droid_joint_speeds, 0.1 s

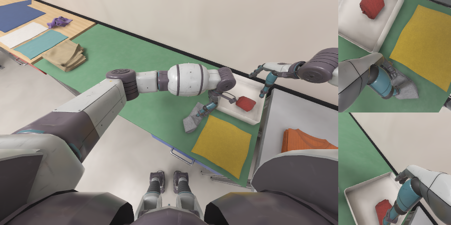R joints 17 95 -27 122 56 -41 47, 535 -483 1024, 0 0 -100, 100 1 0, 119, tips 21 -14 152, 30 128 154, 6 130 155. L joints 71 2 -89 90 66 -98 30, 423 -194 878, -38 61 -69, -37 59 72, 31, tips 21 -32 154, 30 -84 155, 6 -84 155. Torso joints 554. Base. Head 0 63. Camera 112 -2 1514, 45 0 -89, 0 -100 0

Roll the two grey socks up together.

[-0.01, 0.00, -0.01, -0.02, 0.02, 0.02, -0.02, 0.00, 0.000, 0.000, 0.000, 0.000, 0.000, 0.000, 0.000, 0.000, 0.000, -0.04, 0.27, 0.14, 0.48, -0.24, 0.30, 0.16, 0.57, 0.000, 0.031, 0.000, 0.000, -0.036, 0.001, 0.000, -0.035, 0.000, 0.000, 0.000, 0.000, 0.00, 0.00, 0.00]
